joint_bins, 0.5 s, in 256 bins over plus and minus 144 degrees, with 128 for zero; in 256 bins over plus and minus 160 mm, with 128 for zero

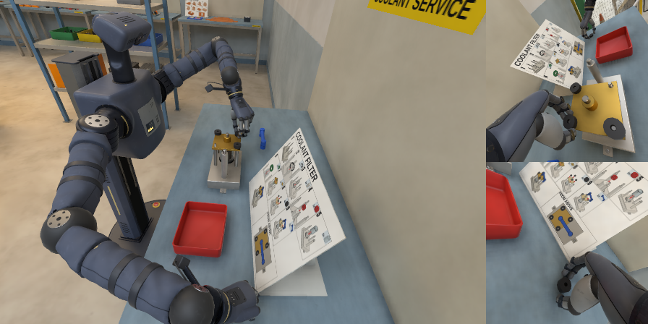R joints 74 70 -71 55 116 -71 -63, 561 -546 867, 0 0 -100, 74 67 0, 37, tips 14 20 124, 24 71 125, 6 72 126, -10 42 58, -22 41 52. L joints 121 40 -107 118 94 -50 32, 466 46 998, 0 0 -100, -66 75 0, 23, tips 14 -28 124, 24 -65 126, 6 -65 125, -10 -41 57, -21 -40 52. Torso joints 591. Base. Camera 571 -768 1497, -7 78 -62, 99 14 6

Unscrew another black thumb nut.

130 128 128 128 127 126 129 101 129 128 128 127 128 128 128 128 128 128 127 131 128 126 132 116 129 140 122 139 122 98 65 126 139 131 129 120 130 128 123 129 129 128 128 128 128 128 128 128 128 128
